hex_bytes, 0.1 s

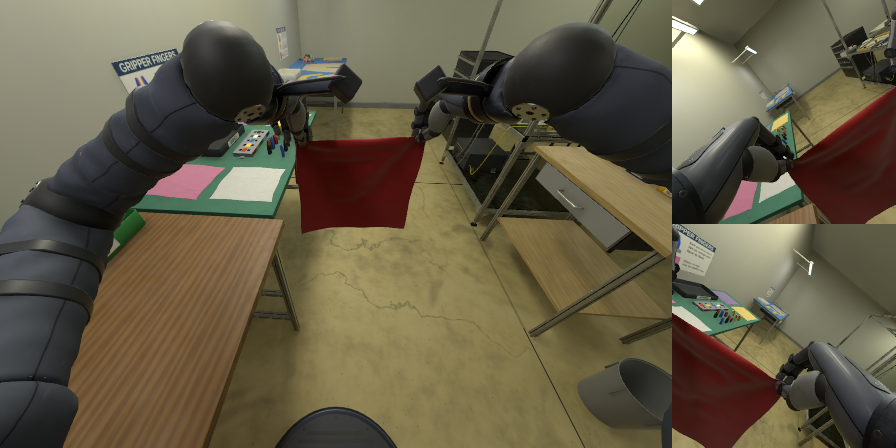R 159 174 418, -8 90 43, -9 -44 90, 0, tips 16 44 122, 21 58 125, 4 55 124, -12 53 122, -27 55 110. L -63 173 412, 6 90 44, -3 44 -90, 0, tips 15 -41 125, 22 -53 127, 4 -51 125, -13 -47 122, -28 -49 109. Base. Head 0 44. Camera 1370, 0 70 72, 100 0 0

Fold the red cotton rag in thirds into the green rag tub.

800800800800800800FFF800800800800800800800800800800800800800800800800800800800800800FF2800800800800800800800800800800800800800800800990800800800800
